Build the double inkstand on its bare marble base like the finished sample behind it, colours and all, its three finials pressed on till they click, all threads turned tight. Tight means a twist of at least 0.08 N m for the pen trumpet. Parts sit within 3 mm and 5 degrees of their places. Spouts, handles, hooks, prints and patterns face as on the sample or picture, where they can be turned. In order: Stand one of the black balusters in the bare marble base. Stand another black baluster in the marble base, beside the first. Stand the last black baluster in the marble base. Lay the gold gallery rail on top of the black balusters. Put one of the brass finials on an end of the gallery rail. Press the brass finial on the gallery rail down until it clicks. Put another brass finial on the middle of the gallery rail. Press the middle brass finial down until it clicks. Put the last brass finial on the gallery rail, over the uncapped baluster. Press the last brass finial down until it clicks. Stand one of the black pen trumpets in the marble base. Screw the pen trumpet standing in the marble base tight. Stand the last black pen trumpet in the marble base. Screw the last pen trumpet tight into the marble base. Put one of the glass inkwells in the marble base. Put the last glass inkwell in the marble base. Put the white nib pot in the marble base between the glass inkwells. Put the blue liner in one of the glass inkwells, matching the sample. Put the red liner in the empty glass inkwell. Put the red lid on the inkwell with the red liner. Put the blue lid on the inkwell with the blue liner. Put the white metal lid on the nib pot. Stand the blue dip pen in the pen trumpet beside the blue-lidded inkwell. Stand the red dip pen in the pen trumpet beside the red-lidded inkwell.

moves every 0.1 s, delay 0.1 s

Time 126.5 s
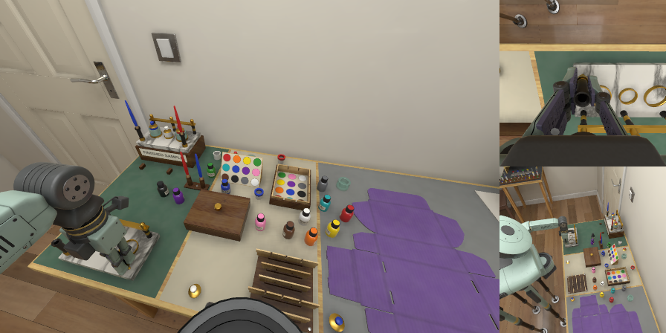C543 R421621294498600493403500523016e415556208

hold
R500504500499500500500
R500509500
R500510501499500500500
R500508501
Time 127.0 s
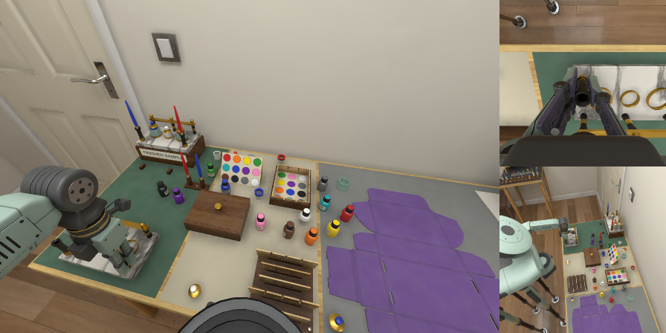C543 R421624294498600492403500523016e415556209

R500507500
R500506500
R500504500
hold
hold
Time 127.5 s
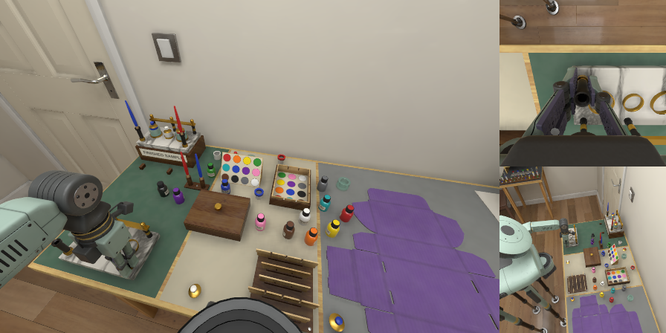C543 R421626294498600492403500523016e414557209

R500501500500508500500
R500501500500516500500
R500501501500520500500
R500501501500520500500
R500501501500520500500
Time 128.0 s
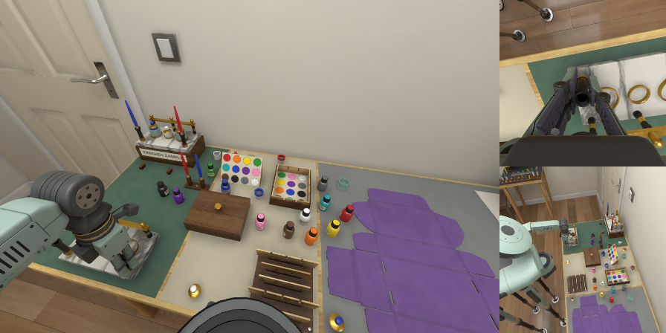C543 R421626294496600493412500547016e414559209

R500501501500520500500
R500501501500520500500
R500501501500520500500
R500501501500520500500
R500501501500521500500
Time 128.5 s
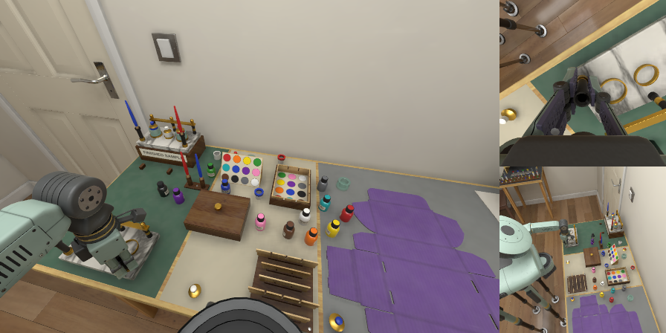C543 R421626294494600495436500577016e414561208

R500501501500521500500
R500501501500520500500
R500501501500520500500
R500501501500520500500
R500501501500520500500
